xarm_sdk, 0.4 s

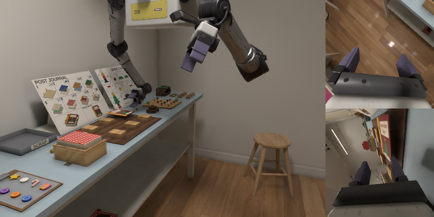R -106 -326 80, 94 22 -27, -26 -6 -96, 52. L 330 381 384, 55 -8 -83, -63 -70 -35, 94. Base. Camera 949 770 443, -75 -60 -26, -63 78 -1
right.set_servo_cartesian([-105.6, -325.5, 80.4, -105.7, 0.0, -76.8])
right.set_gripper_position(470)
left.set_servo_cartesian([329.9, 381.3, 384.0, -157.5, -25.7, -52.1])
left.set_gripper_position(850)
base.move(0.0, 0.0, 0.0)

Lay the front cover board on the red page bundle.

right.set_servo_cartesian([-92.1, -322.7, 61.6, -106.1, -0.1, -76.9])
left.set_servo_cartesian([330.0, 380.9, 383.7, -157.5, -25.7, -52.1])
base.move(0.1, -0.1, 0.0)
